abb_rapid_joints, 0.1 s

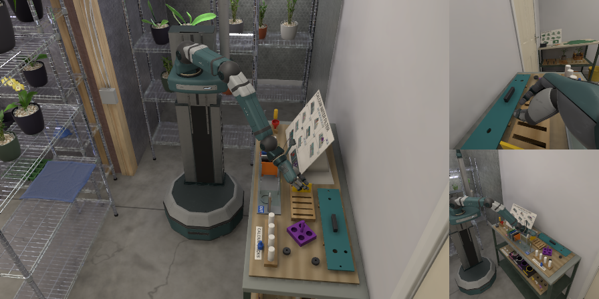R joints -43 80 58 -17 63, 625 581 130, 3 77 -64, 100 -3 1, 5, tips 15 32 124, 16 61 126, 7 44 74. Torso joints 801. Base. Camera 1754 385 1236, -77 -10 -63, -10 99 -3
MoveAbsJ [-43.2,79.6,57.9,-17.4,62.6], vmax, fine, tool0;
g_MoveTo 5.1;
Set_thumb [15.2,32.3,124.3];
Set_index [15.7,61.0,125.6];
Set_middle [6.5,43.9,74.4];
Set_torso [800.5];
Set_base [0.0,0.0,0.0];

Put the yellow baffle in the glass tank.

MoveAbsJ [-43.3,79.4,58.4,-17.7,62.6], vmax, fine, tool0;
Set_thumb [15.1,32.2,124.3];
Set_index [15.7,60.9,125.6];
Set_middle [6.5,43.9,74.5];
Set_base [-22.9,0.0,0.0];
